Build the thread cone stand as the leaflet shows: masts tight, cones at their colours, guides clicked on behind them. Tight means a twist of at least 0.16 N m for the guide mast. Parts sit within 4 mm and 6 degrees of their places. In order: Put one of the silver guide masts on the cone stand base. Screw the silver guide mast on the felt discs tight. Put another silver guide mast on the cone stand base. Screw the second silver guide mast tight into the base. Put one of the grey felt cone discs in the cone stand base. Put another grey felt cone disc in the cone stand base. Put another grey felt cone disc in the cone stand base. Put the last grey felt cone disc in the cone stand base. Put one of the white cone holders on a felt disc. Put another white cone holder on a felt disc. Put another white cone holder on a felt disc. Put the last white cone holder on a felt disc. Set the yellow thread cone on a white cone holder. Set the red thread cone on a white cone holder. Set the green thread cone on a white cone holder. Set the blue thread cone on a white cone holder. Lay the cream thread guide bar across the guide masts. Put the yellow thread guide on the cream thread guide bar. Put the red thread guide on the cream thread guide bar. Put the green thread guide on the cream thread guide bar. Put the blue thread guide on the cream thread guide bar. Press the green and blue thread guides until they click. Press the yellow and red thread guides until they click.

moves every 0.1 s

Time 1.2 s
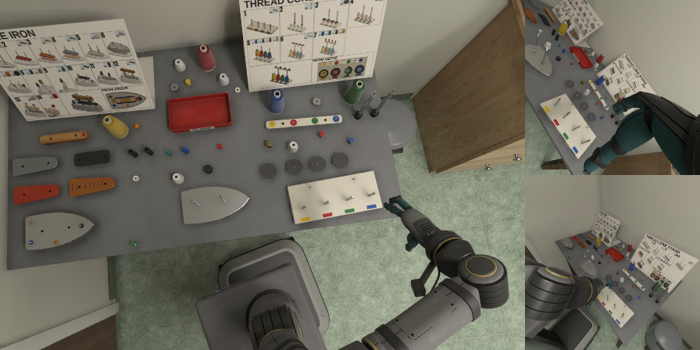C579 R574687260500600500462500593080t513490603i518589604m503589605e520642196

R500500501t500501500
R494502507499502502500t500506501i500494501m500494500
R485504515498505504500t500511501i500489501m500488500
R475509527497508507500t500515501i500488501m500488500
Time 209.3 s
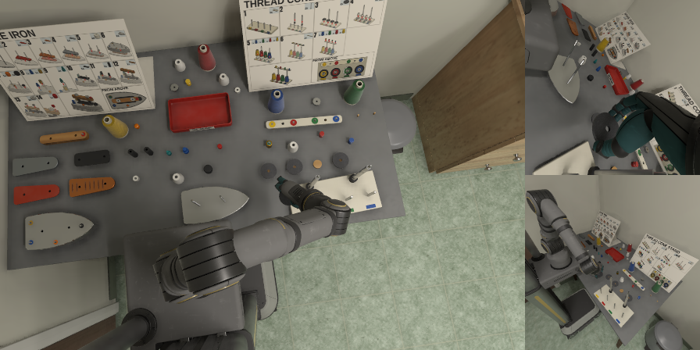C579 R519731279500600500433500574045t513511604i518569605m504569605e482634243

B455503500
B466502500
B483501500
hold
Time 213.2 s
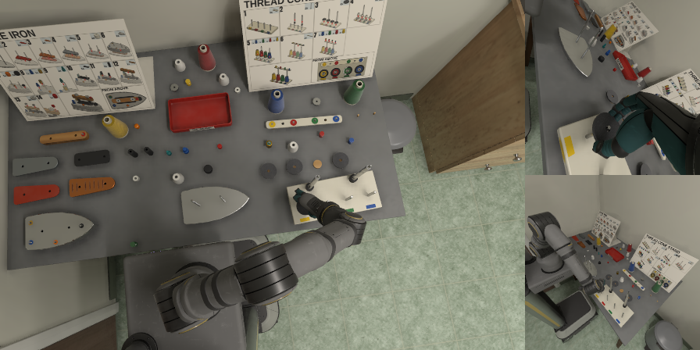C579 R532752277500600500433500574045t513511604i518569605m504569605e503648238

R500520501
R500527500
R500529500
R500527500
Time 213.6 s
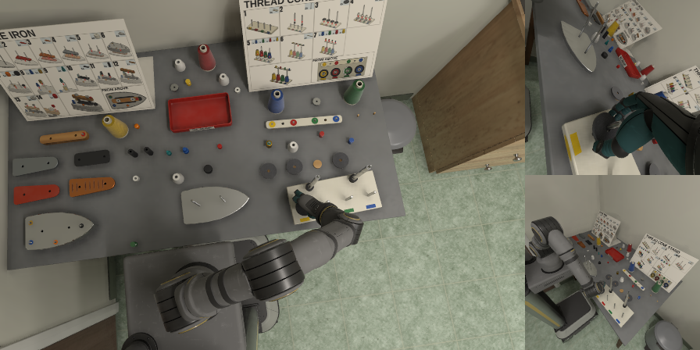C579 R532759277500600500433500574045t513511604i518569605m504569605e506652239

R500522501
R500516501
R500511501t500508500i499495500m500497500
R500507501t500499500i500501500m500501500
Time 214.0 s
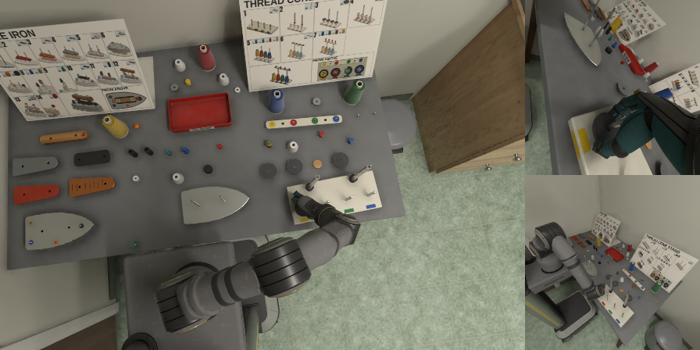C579 R532765277500600500433500574045t513511604i518569605m504569605e509656240

hold
Rt500499500i500501500m500502500
Rt500498500i500502500m500502500
Rt500497500i500503500m500504500
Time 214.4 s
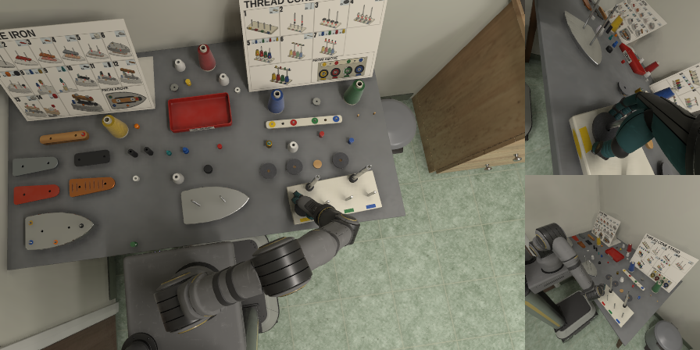C579 R532766277500600500433500574050t513509605i518571605m504571605e509657240

Rt500492500i500508500m500509500
R499500500i500505500m500509500
Rt499495500m500508500
R499497500m500505500
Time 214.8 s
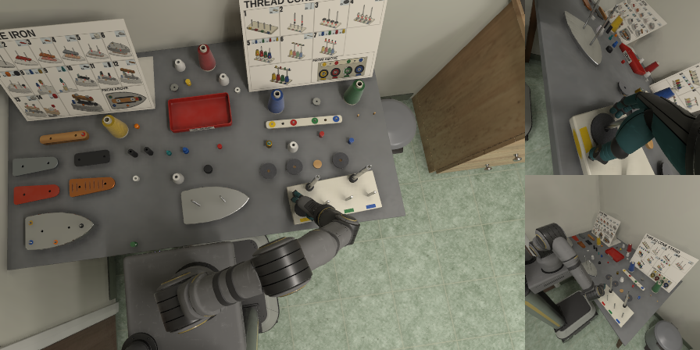C579 R532766277500600500433500574064t513502605i518577605m504580605e509657240

R500484501
R500467501t500497500i500503500m500503500
R500449501m500499500
R499438500499502500500i500503500
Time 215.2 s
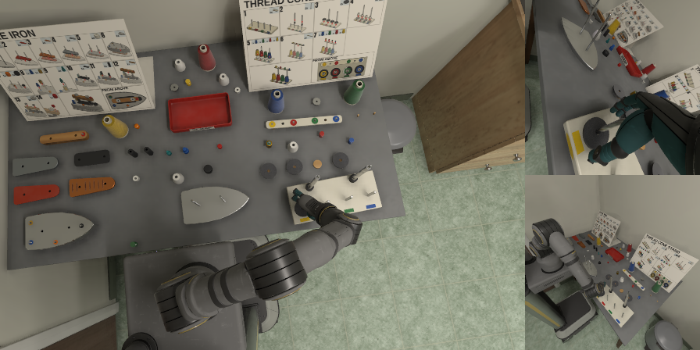C579 R532758277500600500433500574069t513499605i518579605m504583605e506652239

R499431500499508500500
R499428499499515500500
R498428499500520500500
R498430498500523501500
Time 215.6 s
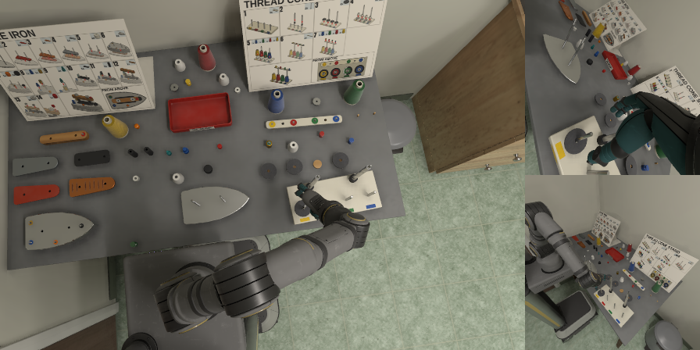C579 R532736277501600500443501582070t513498605i518580605m504581605e493640234

R497434498500524501500
R498439498500525501500
R498445499500525500500
R499450500500525500500
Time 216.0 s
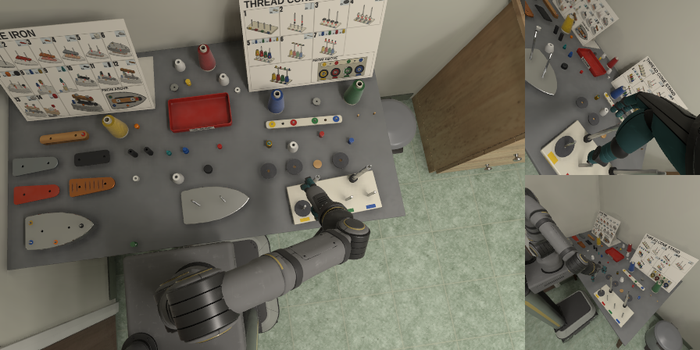C579 R531715276500600500468501595070t513498605i518580605m504581605e478632227

R500456501500524500500
R501460502501524501500
R502465504501524500500
R504470505500525500500
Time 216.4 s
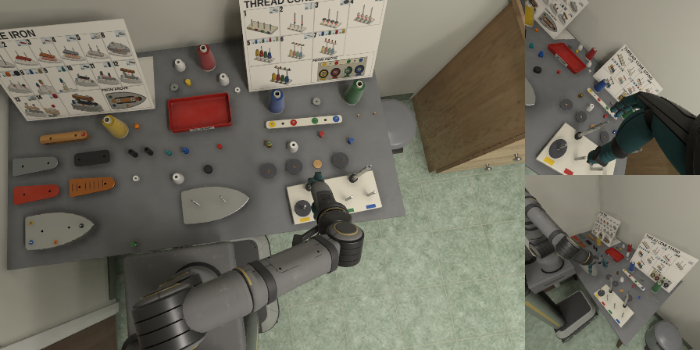C579 R532702276500600500494500600070t513498605i518580605m504581605e468629222

R505475508500525500500
R507480510500525500500
R509485512500524500500
R510489514500524500500
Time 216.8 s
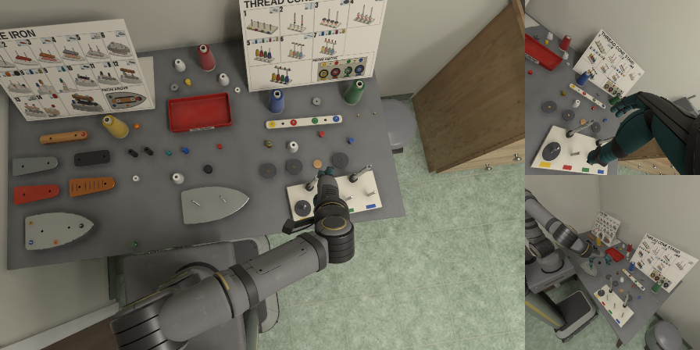C579 R533695278500600500518500598070t513498605i518580605m504581605e463629220

R512493516500524500500
R514497518500525500500
R516502520500525500500
R518507523500525499500
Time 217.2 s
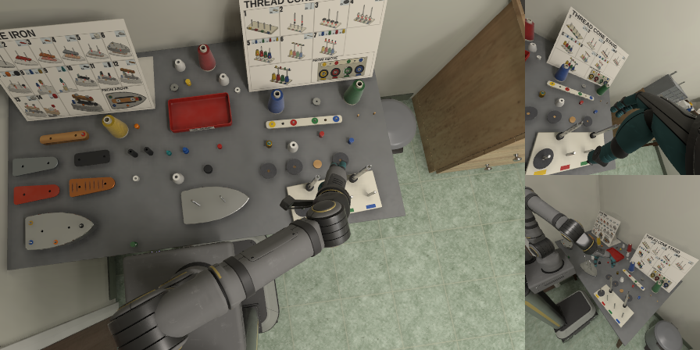C579 R537693283499600499544501590070t513498605i518580605m504581605e463629221

R519512525500525499500
R520515527500525499500
R521520528501525499500
R522524529501524499500
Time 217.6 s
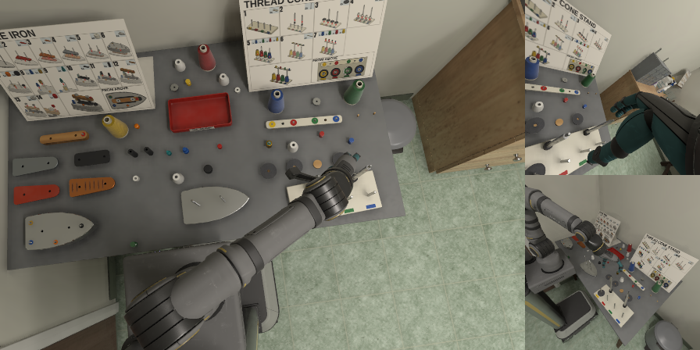C579 R544698292499600499570501572070t513498605i518580605m504581605e468630225

R523529530501524499500
R523534531501524499500
R523540531500525499500
R523545530500525499500
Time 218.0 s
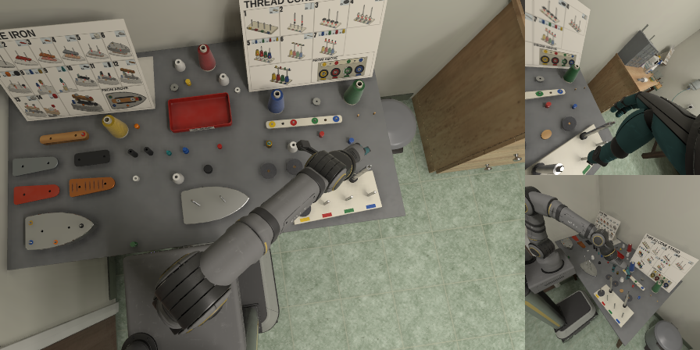C579 R550706300499600500584501554070t513498605i518580605m504581605e477633235

R522550529500525499500
R522554527500525499500
R520560525500525499500
R518564522500525499500e517544552
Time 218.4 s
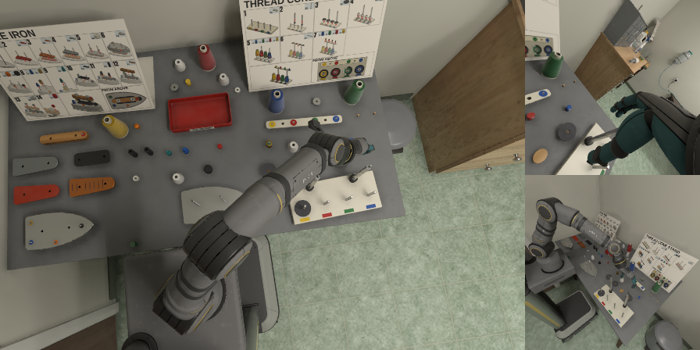C579 R558724310499600500597501525070t513498605i518580605m504581605e484642251

R515568519500524499500
R513569515499523499500
R510569511500521499500
R506565507500519499500
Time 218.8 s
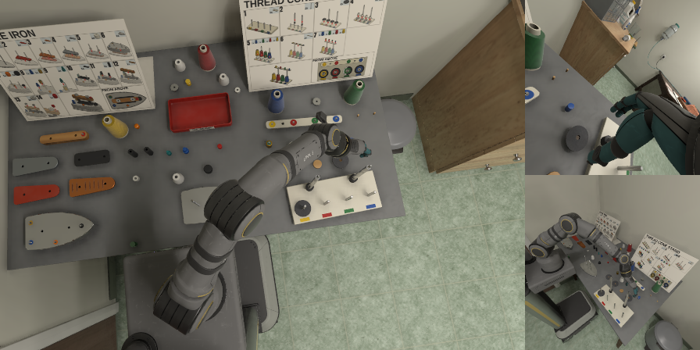C579 R562746316499600500600501500070t513498605i518580605m504581605e489658266

R504557504500515499500
R501546502500510499500
R501530500
hold
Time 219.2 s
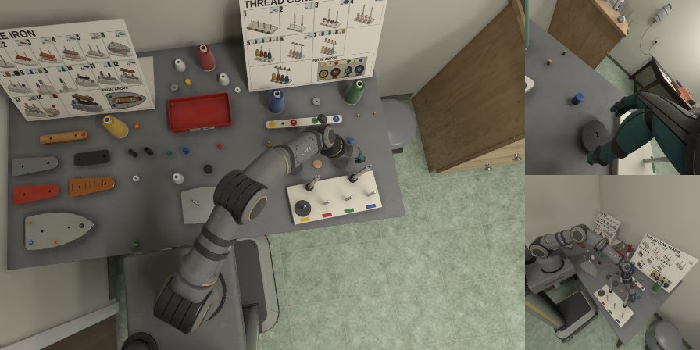C579 R563762317500600500599500486070t513498605i518580605m504581605e490671273

R500505500500501500500
hold
hold
R499501500
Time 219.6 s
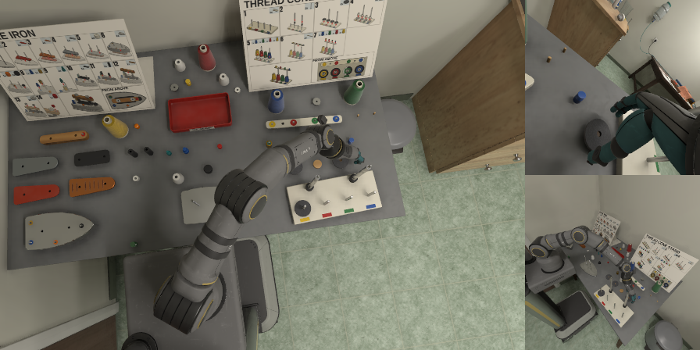C579 R563763317500600500599500485070t513498605i518580605m504581605e490673273

R499507498
R499514497
R499517497
R499515499t500502500i500497500m500497500
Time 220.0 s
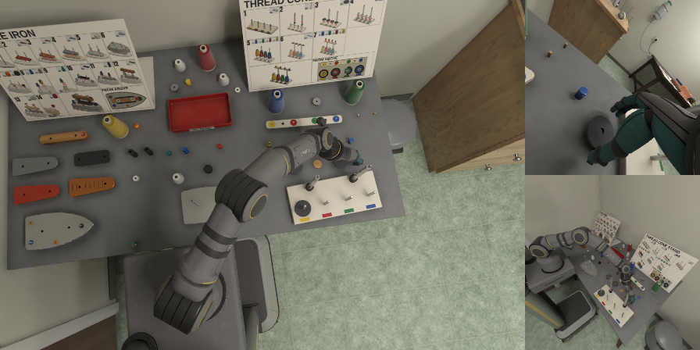C579 R563767317500600500599500485070t513498605i518580605m504581605e490674274

R500510500t500508500i500491500m500492500
R500507500t500512500i500488500m500488500
Rt500511500i500488500m500488500
Rt500511500i500495500m500489500
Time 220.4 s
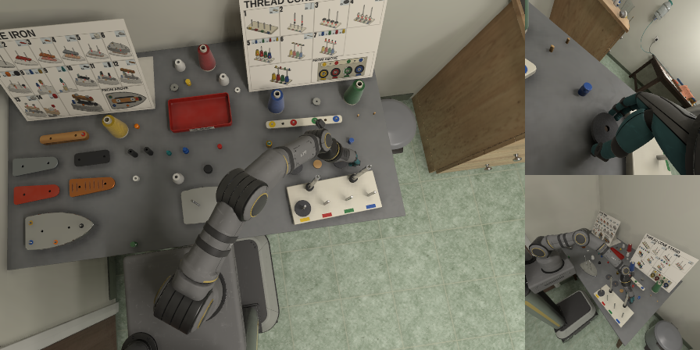C579 R563770317500600500599500485049t513508605i518569605m504570605e491676274

Rt500498500i499500500m500495500
Rt500502500i500498500m500500499
Rt500509499i500493499m500499499
Rt501517498i500490499m500497499
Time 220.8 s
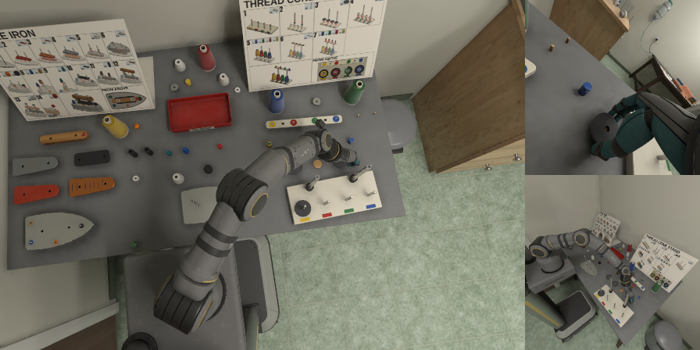C579 R563770317500600500599500485047t513508605i518568605m503568605e491676274

R500499500t501517498i499490499m500495499
R500497500t501517498i499488499m500493499
R500495500t501517498
R500493500i500487498
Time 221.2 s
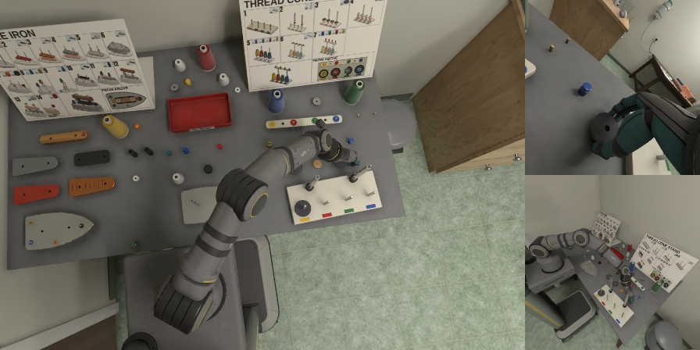C579 R563769316500600500599500485045t513510605i518568605m503567605e490676274

R500487500500499500500
R499479500500498500500
R498465500500495500500
R497449499500493500500
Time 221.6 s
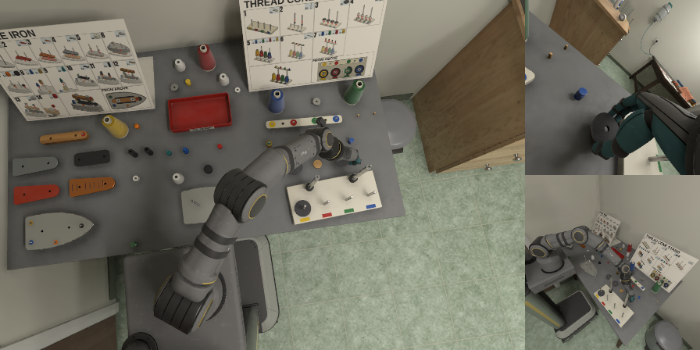C579 R563764316500600500599500487045t513509605i518567605m503567605e490672273

R494436499500490500500
R491429497499487500500e490448471
R486428496499485500500
R481429494499483500500
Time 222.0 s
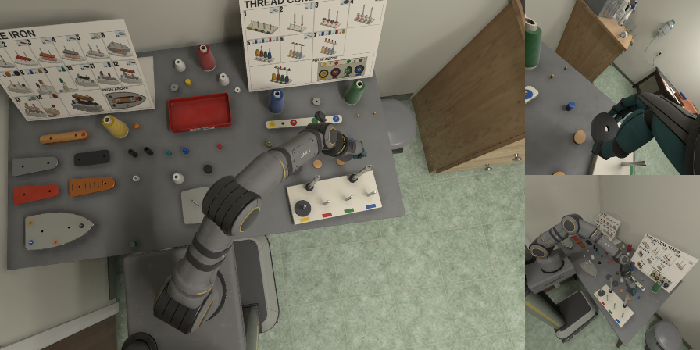C579 R561743316500600500600500500045t513509605i518567605m503566605e486656265

R475431492500481500500
R470435489500479500500
R466441486500478501500
R464448483499476501500
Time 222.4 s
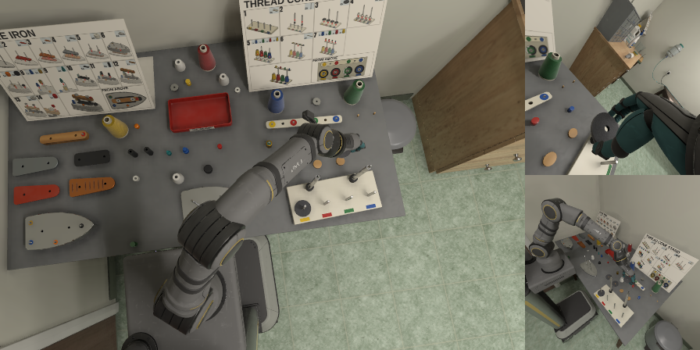C579 R552721312501600501598499522045t513509605i518567605m503566605e480641251

R465457480499476501500
R468465478499475500500
R473473476500475501500
R478479474500475501500
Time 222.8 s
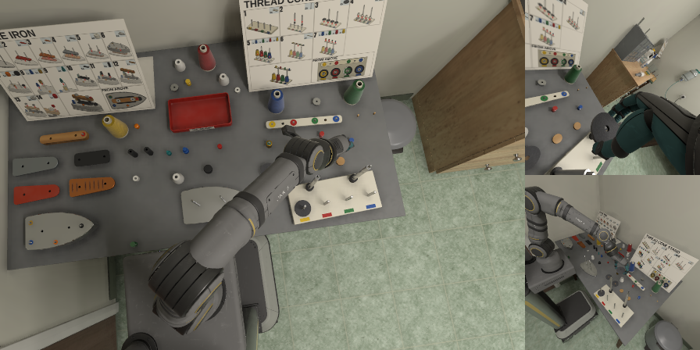C579 R542709305501600500588500547045t513509605i518567605m503566605e473632235

R484485473500475501500
R490489472499475501500
R497495472499475500500
R504501472500475500500
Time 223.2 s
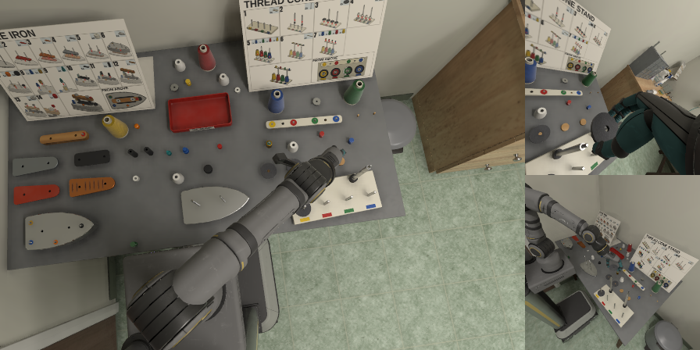C579 R537705296500600499572501570045t513509605i518567605m503566605e468630226

R510509473500475500500
R515517474500475500500
R518529476500475500500
R521541478501475500500
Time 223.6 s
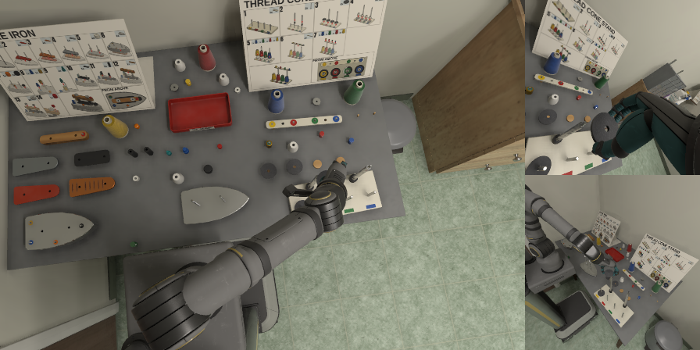C579 R541708288500600499553501585045t513509605i518567605m503566605e471630226

R520554482501476500500
R518563486501478500500
R513567490500481499500
R509567493500484499500
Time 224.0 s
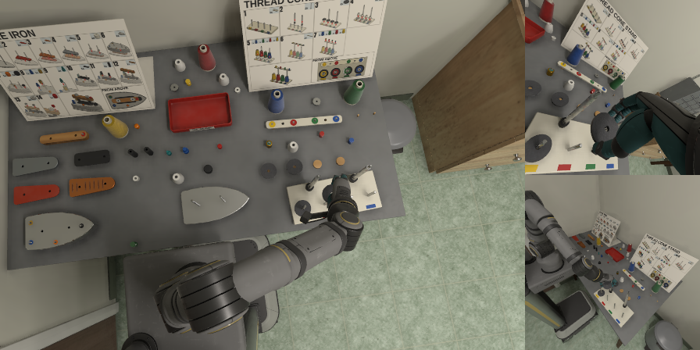C579 R547728282499600500527500596045t513509605i518567605m503566605e485635231

R505561496500487499500
R502553498500491500500e537524503
R501539500500494500500
R500523500
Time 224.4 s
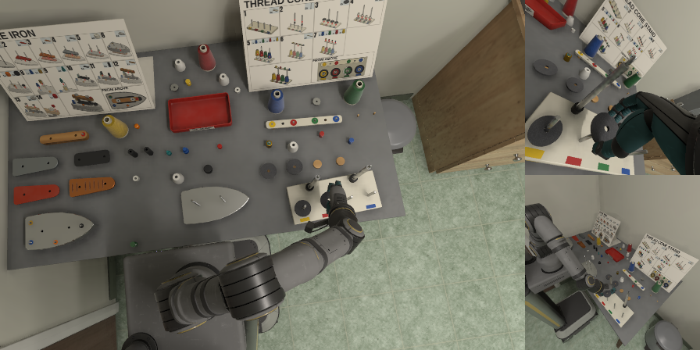C579 R549746281499600500516500599045t513509605i518567605m503566605e498643234

hold
hold
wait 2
R500500501
R501502501
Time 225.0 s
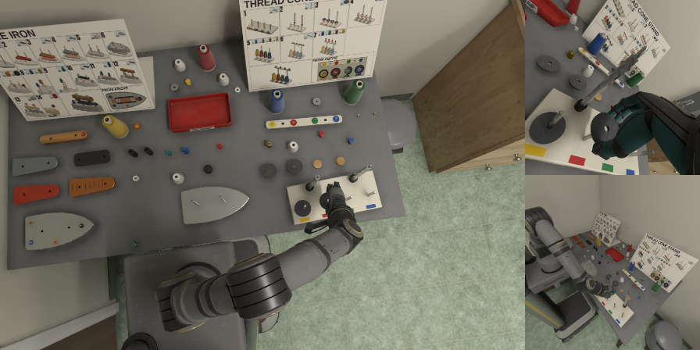C579 R549749281500600500514500599045t513509605i518567605m503566605e500644234

R502504501
R502506500
R501507500
R500507500
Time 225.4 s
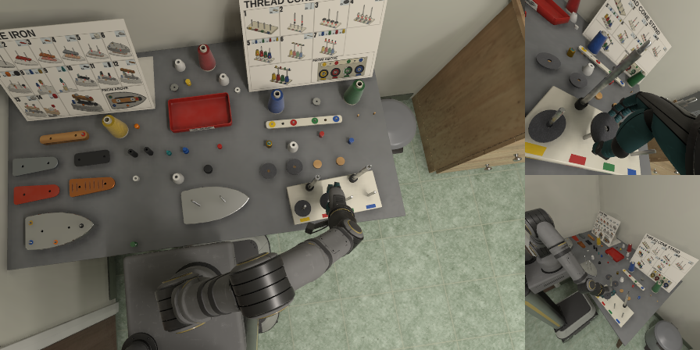C579 R549750281499600500514500599045t513509605i518567605m503566605e501645234

hold
hold
hold
R499501501
R499507501
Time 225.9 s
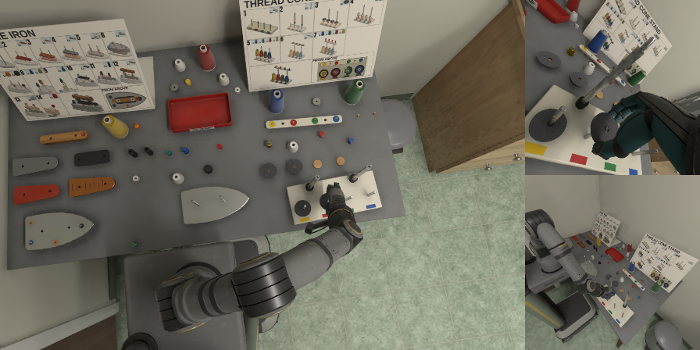C579 R549751281500600500514500599045t513509605i518567605m503566605e502646234

R499515501
R500524500
R500529501
R500529501
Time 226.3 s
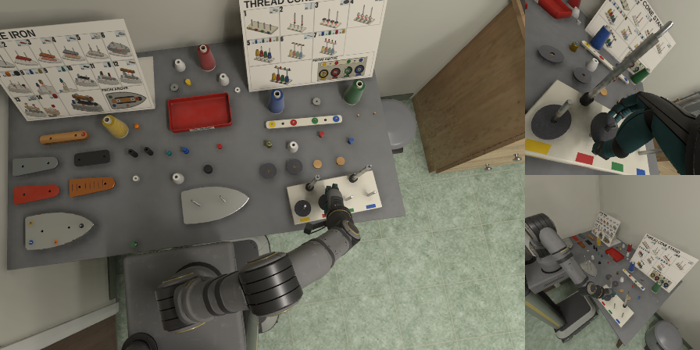C579 R549758281499600500514500599045t513509605i518567605m503566605e505649234

R500525501
R499519500
R499514500t502513499i498491499m501496500
R500509500t501505500i499497500m500499500
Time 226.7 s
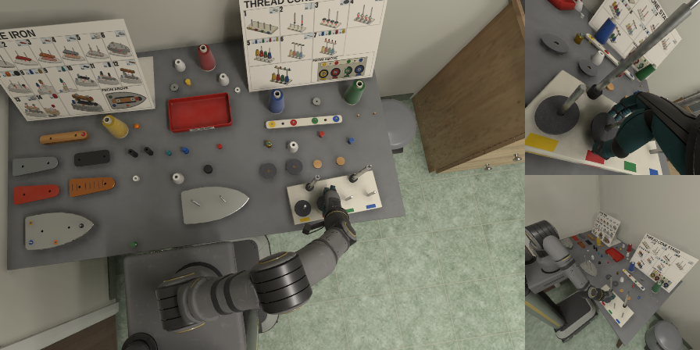C579 R549765281499600500514500599045t513509605i518567605m503566605e509654234

R500506501t500499500i500501500m500501500
R500503501t499499500i501501500m500501500
Rt499498500i501502500m500502500
Rt500498500i500502500m500503500
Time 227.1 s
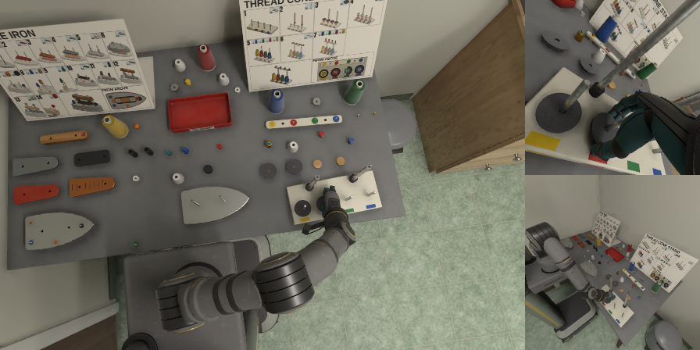C579 R549766281500600500514500599049t513507605i518569605m503567605e510655234

Rt500495500i500506500m500508500
Rt500494500i500509500m500512500
Rt500496500i500509500m500512500
Ri500504500m500509500
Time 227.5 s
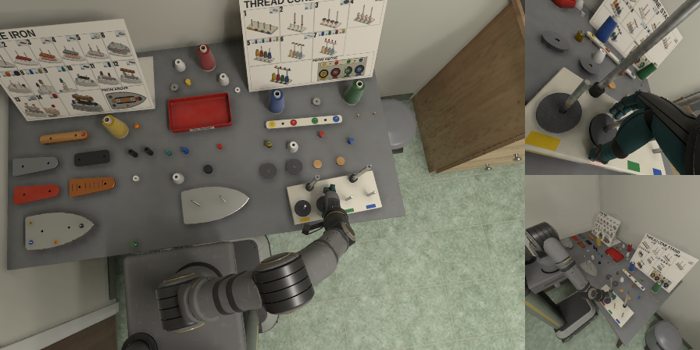C579 R549766281500600500514500599063t513501605i518577605m503577605e510655234

R500493501i499500500m500506500
R500478501m500503500
R500460501t500497500i500502500m500502500
R499444500m500499500
